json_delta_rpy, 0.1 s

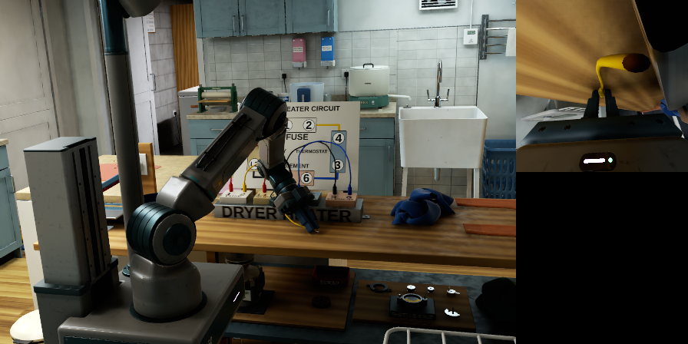R 304 473 16, 59 -39 -70, 56 83 1, 11. Base. Camera 518 -966 556, -24 94 -25, 97 23 -5

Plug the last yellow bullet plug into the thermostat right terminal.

{"arm": {"position": {"x": 0.0, "y": 1.3, "z": 9.1}, "rotation": {"roll": 0.8, "pitch": 0.8, "yaw": 0.0}, "grip": 0.05}}
